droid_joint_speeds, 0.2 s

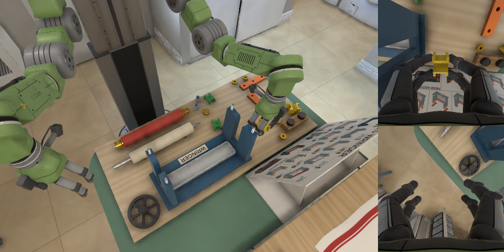R joints 20 2 78 38 105 165 36, 520 -355 259, 0 0 -100, 66 75 0, 90, tips 18 -53 147, 18 53 146, -18 53 146, -18 -53 146. L joints 6 24 22 63 126 140 36, 599 249 134, 1 0 -100, -10 99 0, 25, tips 19 19 146, 18 -22 146, -18 -21 146, -18 20 145. Torso joints 835. Base. Camera 851 -181 800, -48 26 -83, 51 86 -3

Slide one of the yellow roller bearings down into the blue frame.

[0.00, 0.00, 0.00, 0.00, 0.00, 0.00, 0.00, 0.28, 0.000, 0.000, 0.000, 0.000, 0.000, 0.000, 0.000, 0.000, 0.000, 0.000, 0.000, 0.000, -0.11, -0.30, 0.97, -0.17, -0.91, 1.10, -0.85, 0.92, 0.000, 0.000, 0.000, 0.000, 0.000, 0.000, 0.000, 0.000, 0.000, 0.000, 0.000, 0.000, 0.000, 0.000, 0.000, 0.00]
